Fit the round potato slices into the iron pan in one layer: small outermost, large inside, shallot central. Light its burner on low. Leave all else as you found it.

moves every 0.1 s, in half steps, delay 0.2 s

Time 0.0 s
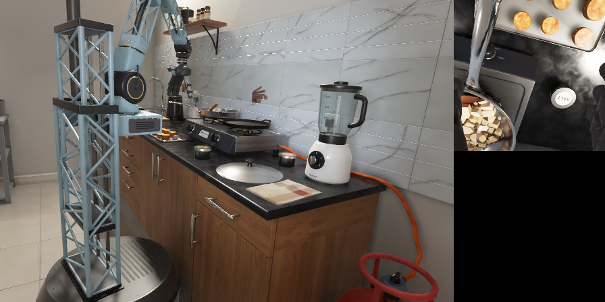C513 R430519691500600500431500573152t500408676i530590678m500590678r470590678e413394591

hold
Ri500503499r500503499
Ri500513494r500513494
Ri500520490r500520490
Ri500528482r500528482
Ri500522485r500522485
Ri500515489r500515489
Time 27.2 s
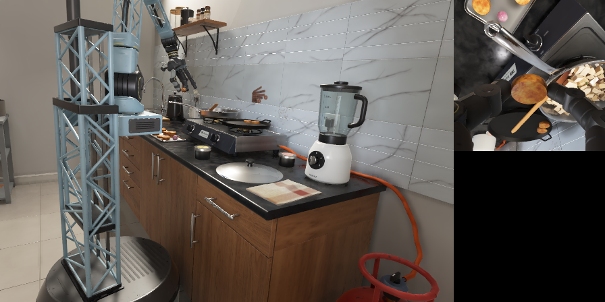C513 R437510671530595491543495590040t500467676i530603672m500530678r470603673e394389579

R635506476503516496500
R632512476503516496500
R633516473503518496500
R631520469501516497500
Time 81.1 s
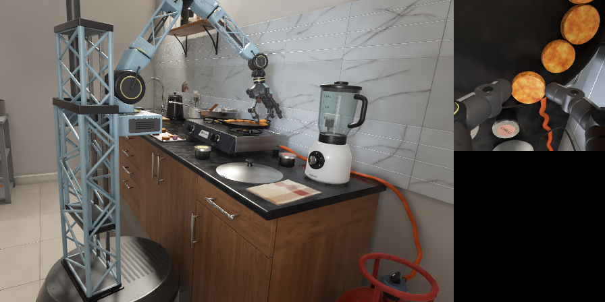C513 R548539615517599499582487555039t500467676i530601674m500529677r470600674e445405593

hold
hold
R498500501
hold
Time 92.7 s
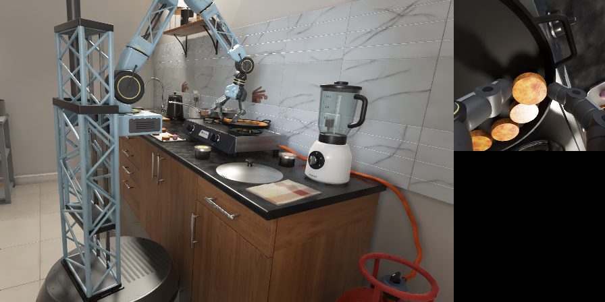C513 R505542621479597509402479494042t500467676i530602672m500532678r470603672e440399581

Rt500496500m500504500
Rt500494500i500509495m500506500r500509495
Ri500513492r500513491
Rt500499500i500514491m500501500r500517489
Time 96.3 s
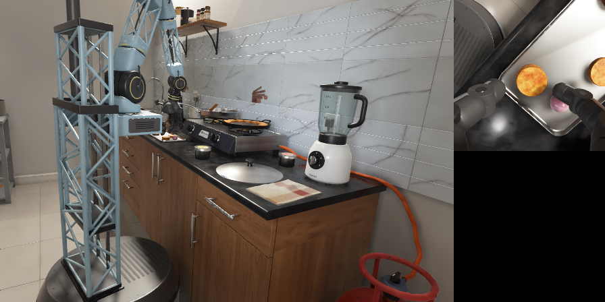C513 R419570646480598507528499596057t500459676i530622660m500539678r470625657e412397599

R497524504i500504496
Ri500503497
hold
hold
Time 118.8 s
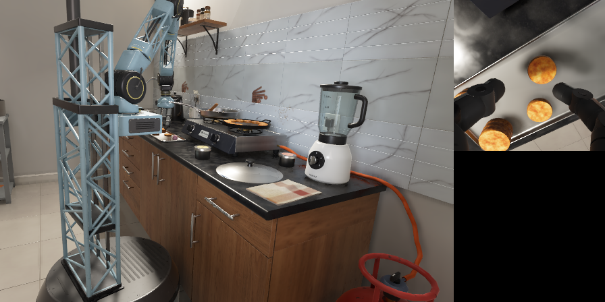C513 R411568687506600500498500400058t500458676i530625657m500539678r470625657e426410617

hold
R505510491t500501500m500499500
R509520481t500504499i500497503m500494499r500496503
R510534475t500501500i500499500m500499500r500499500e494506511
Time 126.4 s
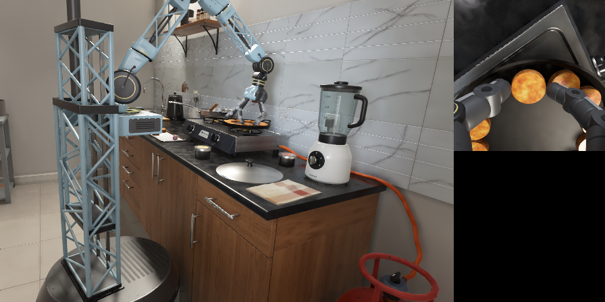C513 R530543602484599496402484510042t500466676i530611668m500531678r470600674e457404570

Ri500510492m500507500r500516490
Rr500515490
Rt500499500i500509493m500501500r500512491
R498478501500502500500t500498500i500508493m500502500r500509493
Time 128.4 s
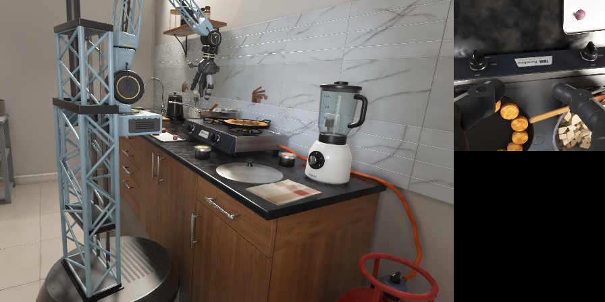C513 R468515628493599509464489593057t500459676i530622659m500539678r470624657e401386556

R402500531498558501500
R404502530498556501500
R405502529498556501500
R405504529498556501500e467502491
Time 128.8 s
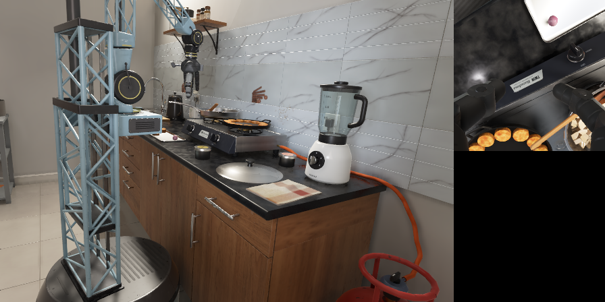C513 R448515634498600509504491600057t500459676i530622659m500539678r470624657e391385550

R408504530498556501500
R408506530499556503500
R408506530499556503500
R408508530499556503500
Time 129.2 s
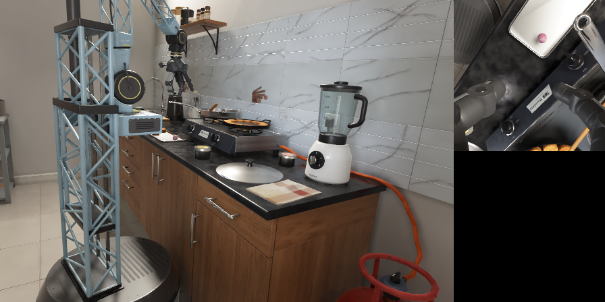C513 R429516640502600507542493590057t500459676i530622659m500539678r470624657e384386548

R409510532499554503500
R410512534499552503500
R413512532499550503500
R416514533499548503500
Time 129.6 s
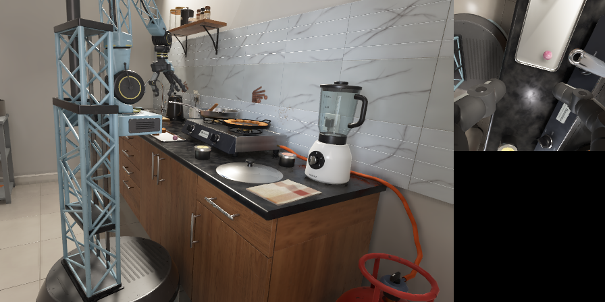C513 R411518646503600505573494568057t500459676i530622659m500539678r470624657e383386549

R420518533500548504500
R424522536500546504500
R428526536500544504500
R432528539499542503500
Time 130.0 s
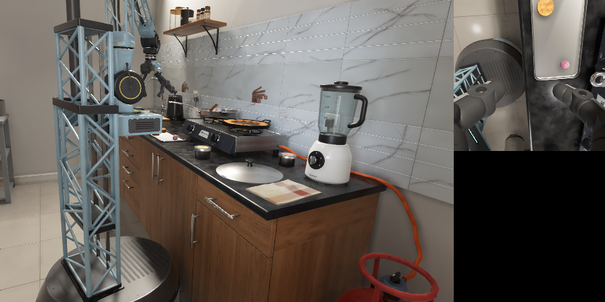C513 R396520652504600503590495543057t500459676i530622659m500539678r470624657e389386556

R441534543499542503500
R459546548499540503500
R474556552502538504500e561528602
R488564554502540504500
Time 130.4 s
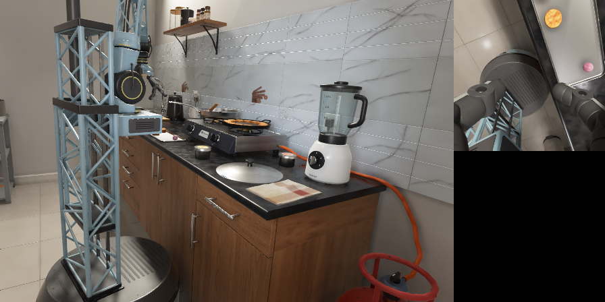C513 R380526660503600501599497511057t500459676i530622659m500539678r470624657e401387571

R516580559502546504500
R549596561501550502500
R570606555501550502500
R573604543503546501500e537548584
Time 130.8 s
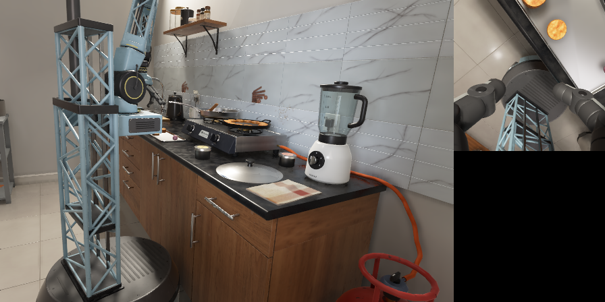C513 R378539671502600500598498482057t500459676i530622659m500539678r470624657e412394592

R561596531503536501500
R547582520503524501500
R527564510502512499500
R514544502
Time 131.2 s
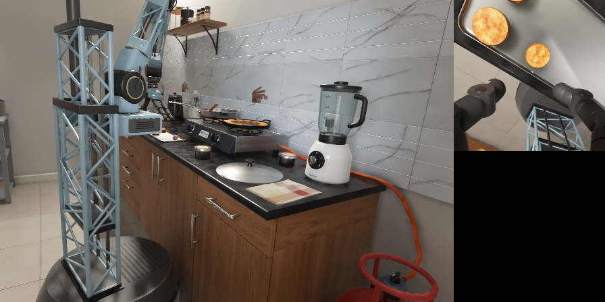C513 R391559680500600499588500453057t500459676i530622659m500539678r470624657e420404610

R506522499
R502508499502500499500
hold
hold
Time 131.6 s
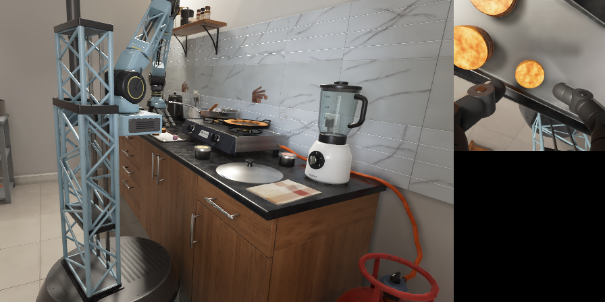C513 R394569682500600499586500448057t500459676i530622659m500539678r470624657e421409617

R502502499i500503497
R503520501t500501500i500502498m500497500
R501540502t500504500i500499500m500493499r500495504
R501550502t500501500i500503497m500498500r500501500
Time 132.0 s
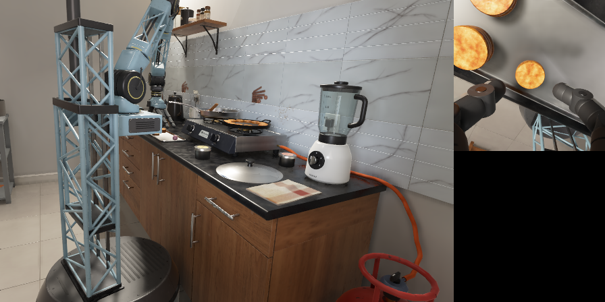C513 R394570682500600500586500448057t500459676i530622660m500539678r470624657e421409617

R498542501i500505496m500501500e503524530
R501524497i500505496e505514515
Ri500505496e503504505
Ri500502498
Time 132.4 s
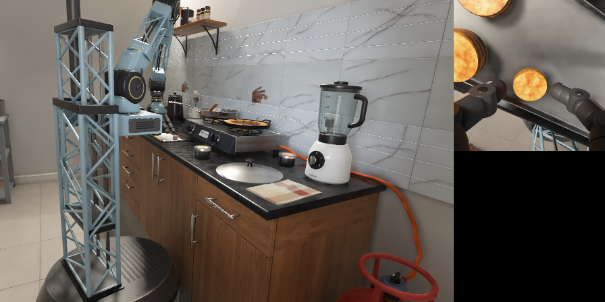C513 R394578682500600500586500448052t500461676i530620662m500536678r470624657e421413624

Rm500502501
Rt500499501i500502498m500502501
Rt500503501m500498501
Rt500506500m500496500
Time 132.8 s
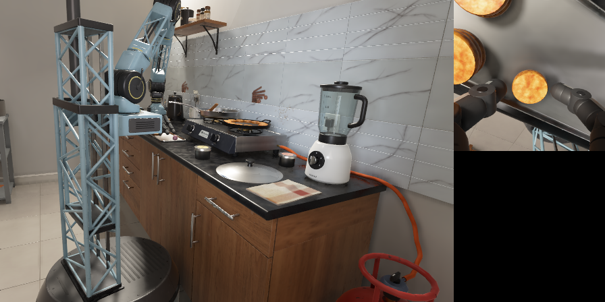C513 R394579682500600500586500448053t500460676i530622659m500537678r470625657e421414624

Rt500505500m500495500
Rt500505500m500495500
Rt500505500m500495500
Rt500505500m500495500
Rt500505500
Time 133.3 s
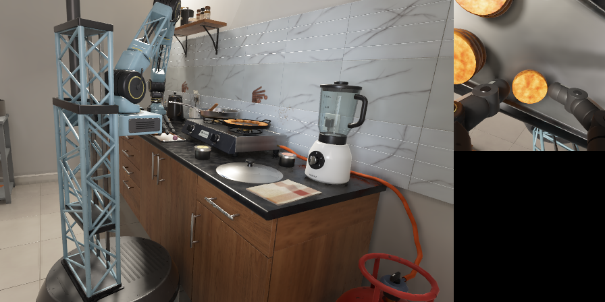C513 R394578682500600500586500448045t500464676i530622659m500533678r470625657e421414624

Rt500503499i500502498m500496499r500498502
Rt500505498i500498502m500493498r500493506
Ri500494505
Rt500506499i500493506m500493499r500492506
Ri500493505m500493499r500492506
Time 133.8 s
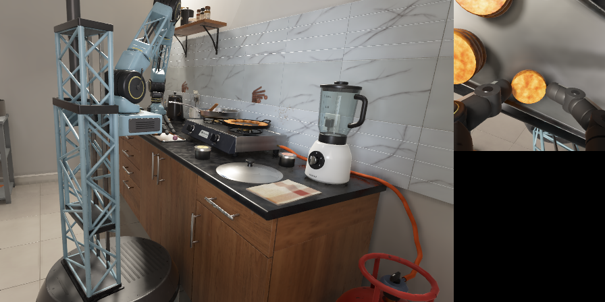C513 R394579682500600500586500448040t500467676i530621661m500530678r470621660e421414624

Ri500495503r500492506
Ri500497502r500492505
Ri500494504r500492505
Rt500505499i500493504r500493504
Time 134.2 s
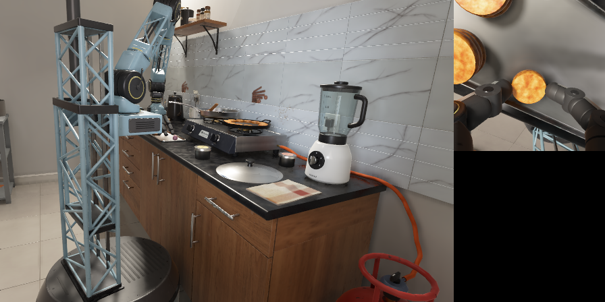C513 R394579682500600500586500448039t500467676i530612667m500530678r470612667e421414624

R500500500i500495503r500493504
R500494500i500496502r500494503
R500482500i500496502
R498466496
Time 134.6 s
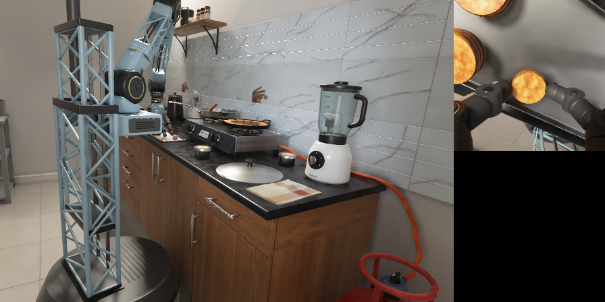C513 R394578682500600500586500448039t500467676i530605671m500530678r470603672e421414624

R493452475i500496502m500493498
R484442448
R478434415
R482430396499502498500
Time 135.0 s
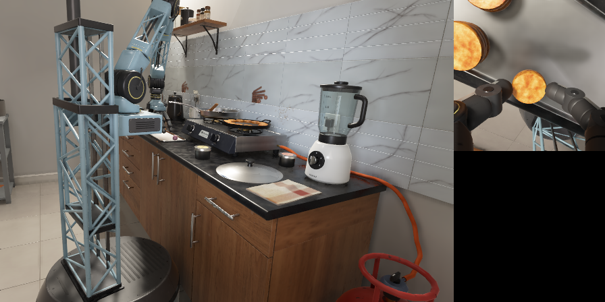C513 R394572679500600500586500448039t500468676i530601673m500530678r470600673e420410619

R497430391
R513432397496500497500
R541436408495500498500
R563438417495502498500
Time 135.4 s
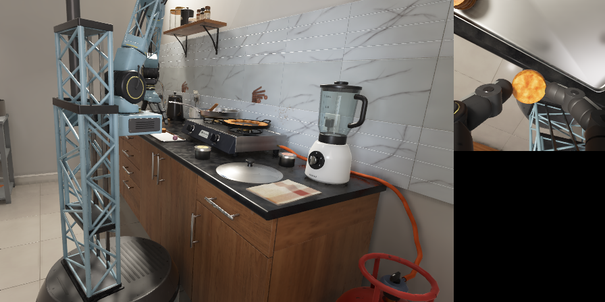C513 R391558659502600501585499447039t500468676i530601674m500529678r470600673e414397599

R584440425495502498500
R602442434496502495500
R614448442496502495500
R624454448496502495500
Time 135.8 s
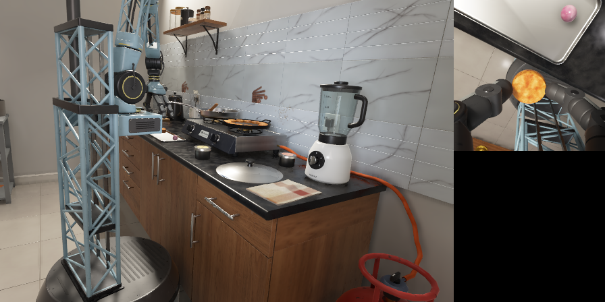C513 R404546643503600499585497447039t500468676i530601674m500529678r470600673e406388574

R630460452496502495500
R632464456495502494500
R633470458495502494500
R635474459495502494500
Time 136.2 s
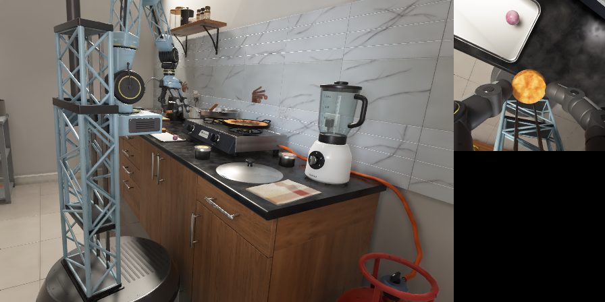C513 R428537633506600497584494446039t500468676i530601674m500529678r470600673e397386560

R636478460495502494500
R638480464495504494500
R639484466495504494500
R638486464497502493500
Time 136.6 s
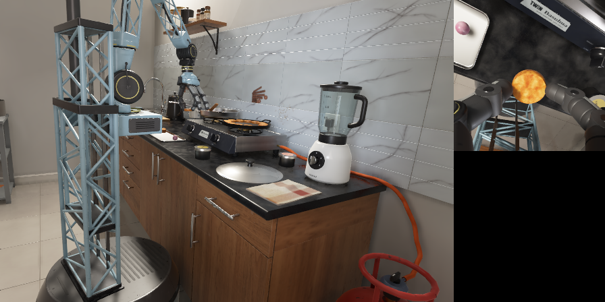C513 R454532625508600494583490445039t500468676i530601674m500529678r470600673e400386558

R640490465497502493500
R639492466497502493500
R640496469495502494500e574514512
R640498469495502494500
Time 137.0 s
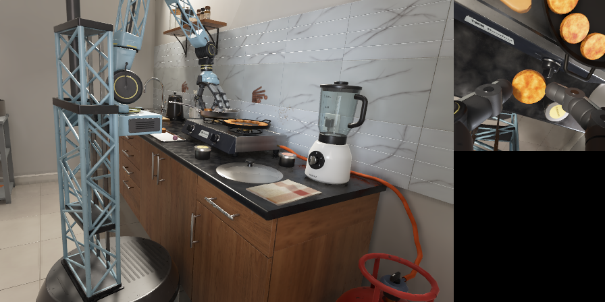C513 R480529618511599492581487443039t500468676i530601674m500529678r470600673e409387561

R642500469497502493500
R641502471497502495500
R639508470497502495500
R633516473497502495500
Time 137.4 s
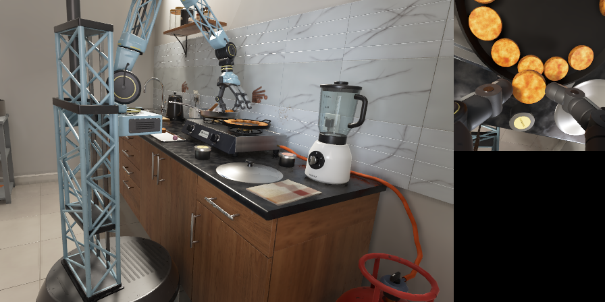C513 R508529612514599490580483443039t500468676i530601674m500529678r470600673e424390563

R619524475
R599532480
R570536485498500496500e560528505
R542536491
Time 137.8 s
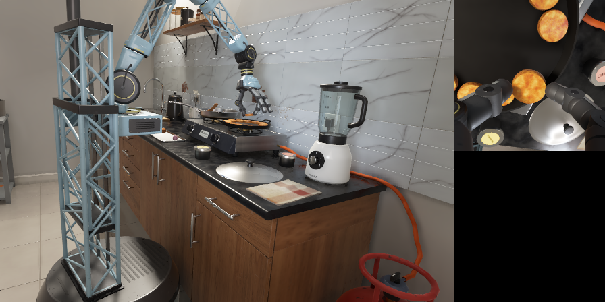C513 R532532607515598488579481442039t500468676i530601674m500529678r470600673e441396566

R521526497
R507514501
hold
hold
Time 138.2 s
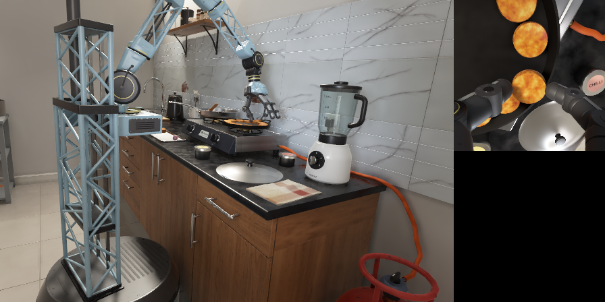C513 R540538606516598488579480442039t500468676i530601674m500529678r470600673e451401567

hold
R503516501t500503500m500495499
R504528503t500501500m500498500
R504526503t500499500m500501500
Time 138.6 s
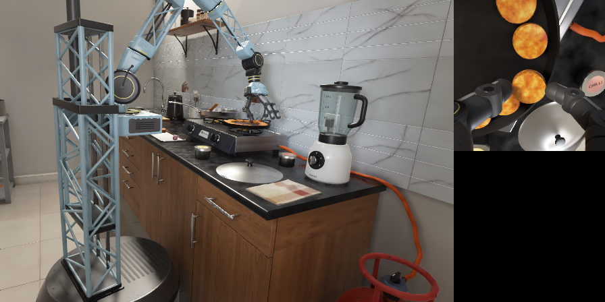C513 R540538606516598488579479442039t500468676i530601674m500529678r470600673e451401567

hold
Rt500499500m500501500
Rt500499500m500501500
Rt500496500i500510494m500504500r500510494
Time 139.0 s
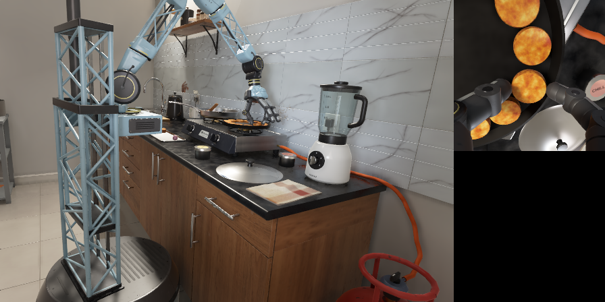C513 R541542606516598488579479442041t500466676i530601674m500531678r470600673e453402569

R500500500t500493500i500516490m500507500r500517490
Ri500516490m500507500r500519488
Ri500514490r500514490
Rt500499500i500510492m500501500r500508494
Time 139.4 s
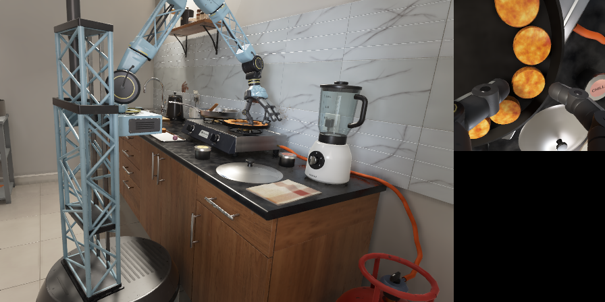C513 R541542606517598488579479442050t500462676i530611667m500535678r470613666e453402569

R492480502t500497500m500502500
R482452504t500494500m500506500r500503497
R451426510502498499500i500502498
R417420517503494501500
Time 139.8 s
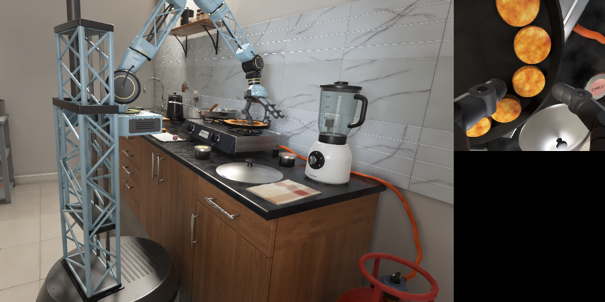C513 R540540606517598488579479442056t500459676i530623658m500539678r470623659e453402568

R389430521501492502500
R375442526500490504500
R369458531500490504500
R365464532503490505500
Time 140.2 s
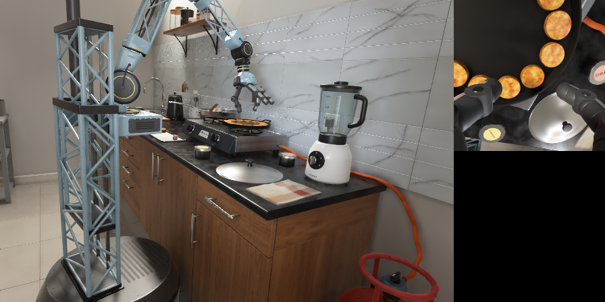C513 R523526610517598489581480445066t500455676i530624657m500544678r470624657e436394565

R364470535503488505500
R364472535503486505500
R366474539501486506500
R365476541501486506500
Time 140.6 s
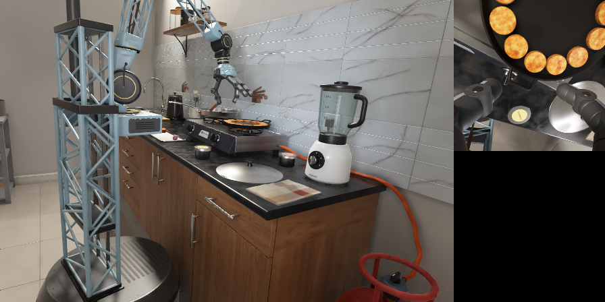C513 R497519616516598492586482452066t500454676i530624657m500544678r470624657e415388561

R366478545501486506500
R366482550501484506500
R366484554502484508500
R369486559503484507500
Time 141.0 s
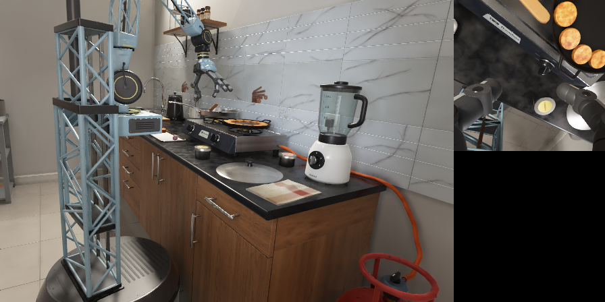C513 R470514624515599494590484460066t500454676i530624657m500544678r470624657e397386556

R372490562503484507500
R372492567501484506500
R376496574502484508500
R378500579502484508500
